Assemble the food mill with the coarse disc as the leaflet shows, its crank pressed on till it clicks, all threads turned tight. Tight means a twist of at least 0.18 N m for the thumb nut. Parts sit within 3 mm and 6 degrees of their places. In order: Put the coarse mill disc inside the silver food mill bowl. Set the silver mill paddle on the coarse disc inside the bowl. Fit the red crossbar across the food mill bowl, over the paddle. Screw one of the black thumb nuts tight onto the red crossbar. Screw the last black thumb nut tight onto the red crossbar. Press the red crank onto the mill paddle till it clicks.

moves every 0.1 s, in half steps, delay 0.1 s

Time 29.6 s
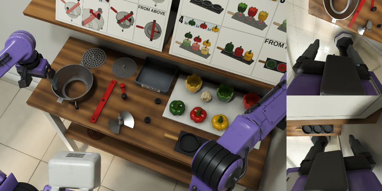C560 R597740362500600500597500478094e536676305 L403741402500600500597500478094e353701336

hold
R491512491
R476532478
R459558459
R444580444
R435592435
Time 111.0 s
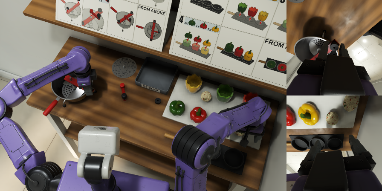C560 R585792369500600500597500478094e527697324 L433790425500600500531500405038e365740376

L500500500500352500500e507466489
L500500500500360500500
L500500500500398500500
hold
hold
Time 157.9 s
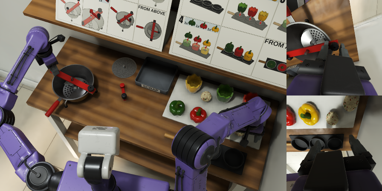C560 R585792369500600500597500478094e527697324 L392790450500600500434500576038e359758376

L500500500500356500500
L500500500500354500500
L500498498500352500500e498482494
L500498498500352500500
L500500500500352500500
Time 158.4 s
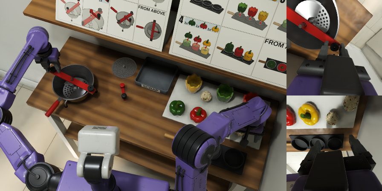C560 R585793369500600500597500478094e527697324 L392790450500600500401500483038e359754375

L500500500500352500500e500482496
L500500500500352500500
L500500500500352500500
L500498500500352500500e502482498
L500498500500352500500
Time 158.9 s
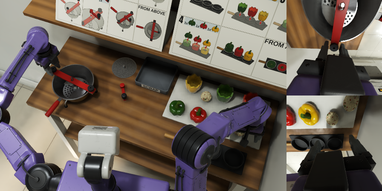C560 R585792369500600500597500478094e527697324 L392790450500600500468500405038e359750374

L500500500500352500500
L500500500500352500500e502482496
L500500500500352500500
L500500500500352500500
L500500500500352500500e504480496
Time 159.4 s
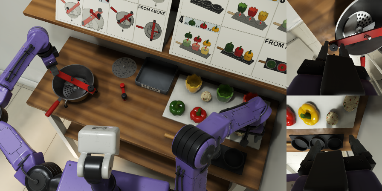C560 R585792369500600500597500478094e527697324 L392790450500600500568500426038e360746374

L500500500500352500500
L500498498500352500500
L500498498500352500500e504480496
L500498498500360500500
L500500500500398500500
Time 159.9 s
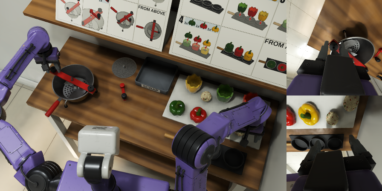C560 R585792369500600500597500478094e527697324 L392790450500600500597501524038e361741373

hold
hold
hold
hold
L500500500500500500462
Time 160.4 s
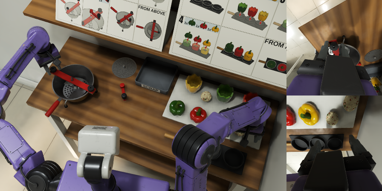C560 R585792369500600500597500478094e527697324 L392790450500600500584501555038e361740373

L500500500500508500500
L500500500500548500500
L500500498500594500500e492520501
L500500498500630500500
L502500500500646498500
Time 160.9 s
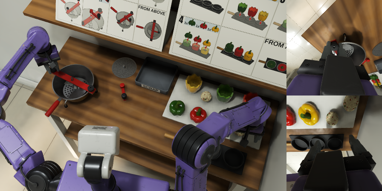C560 R585792370500600500597500478094e527697324 L392790450499600500599501517025e360742373

L502500500500650498500
L502500500500650500500e496526506
L502500500500650500500
L502500498500650500500
L502500498500650500500
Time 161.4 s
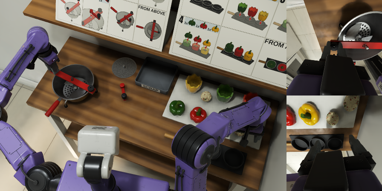C560 R585792370500600500597500478094e527697324 L391790451500600500561501421025e359747374

L504500498500650500500e498520506
L504500498498650500500
L504500498498652500500
L504500498498652500500e500524506
L504500498498652500500
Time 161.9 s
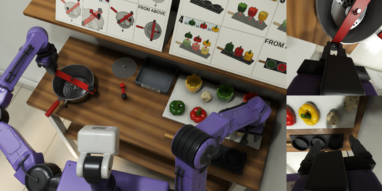C560 R585792370500600500597500478094e527697324 L391790451500600501458501409025e359751374

L504500498498650500500
L504500498498650500500
L504500498498650500500e502522506
L504500498500650500500
L502500498498650500500
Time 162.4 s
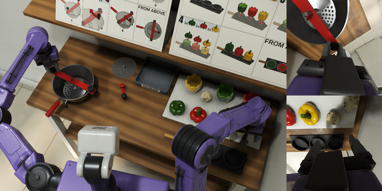C560 R585792370500600500597500478094e527697324 L391790451500600500401500483025e359754375

L502500498498646500500
L502500498500630500500e502520504
L502500498500606500500
L502500498500568500500
hold
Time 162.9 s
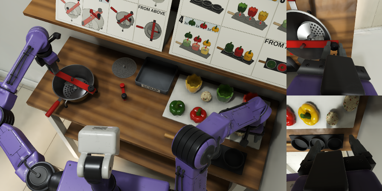C560 R585793369500600500597500478094e527697324 L392790451500600500428500569025e359758376

hold
hold
hold
L500500498500502500513
L500500498500500500500
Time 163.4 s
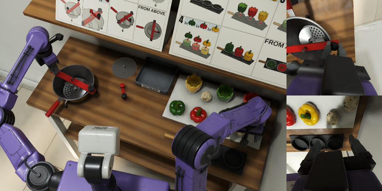C560 R585793370500600500597500478094e527697324 L392790450500600500434500575036e360759376

L500498500
L500492500
L502470500
L508448497500502500500
L527440492502506498500
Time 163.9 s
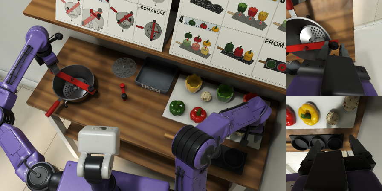C560 R585792370500600500597500478094e527697324 L392787450500600500434500575038e360757377

L553450486504510496497
L593476477506516494500
L624500469507520491500e513508513
L646520463507524489500e517518517
L653530460505526490500e528526526
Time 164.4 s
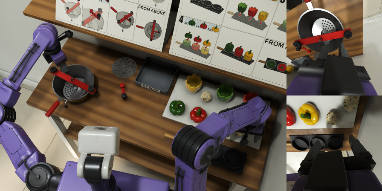C560 R585792369500600500597500478094e527697324 L411782446505600504443499582035e363756379

L657538460505528490500
L655544460503530492500
L654554466502532496500
L651560476498532502500
L648560497497534508500e617520557
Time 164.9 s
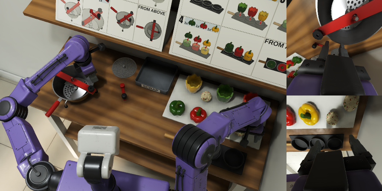C560 R585792369500600500597500478094e527696325 L443791438509599504462500593035e374760387

L640558515495534514500e636518554
L612560526495530516500e630522542
L580562524497522514500
L543546517
L517526509
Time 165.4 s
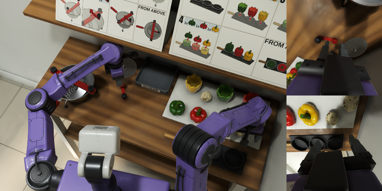C560 R585793370500600500597500478094e527697324 L465803442500600499480501598035e397764395

hold
hold
hold
L500524502500502500500
L500548504
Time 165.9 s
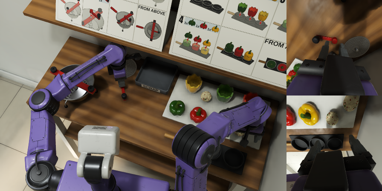C560 R585793369500600500597500478094e527697325 L465805443500600500481500598035e398765395

L498562504
L500556502
L500536500
L500518498500500500465
hold
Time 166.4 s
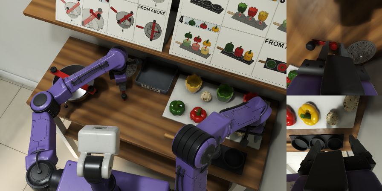C560 R585792369500600500597500478094e527697325 L465815443500600500482500598021e397769395

L500502500
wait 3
L498466498500498500500e498490500
L492432495500490500500
L473404484502464498500
L450404472502434496500
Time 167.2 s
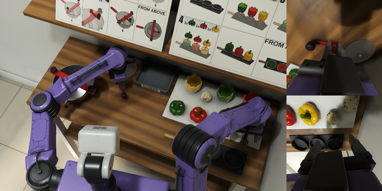C560 R585793370500600500597500478094e527697324 L465809443500600500478500598020e396765395

L425420464504402494500e410442475
L409436461502380494500e399446464
L401446467502370496500e407448459
L400448478500366498500e416446454
L401446489498364500500e435446457
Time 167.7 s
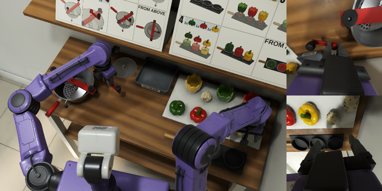C560 R585793369500600500597500478094e527697324 L448793436503600504418500557020e377754388

L400446500496364500500e447446458
L400450506494364500500e455452459
L400456510494364498500e459460461
L401460512494364498500e461466461
L405468511496370498500e463476463
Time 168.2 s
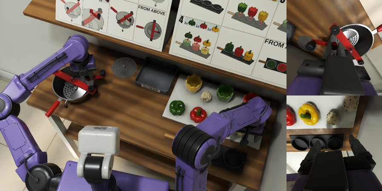C560 R585792369500600500597500478094e527697324 L430784436500600503403501474020e368746380

L421486510496390498500
L440504507498418498500
L464510505498452500500
hold
L496502500500492500500
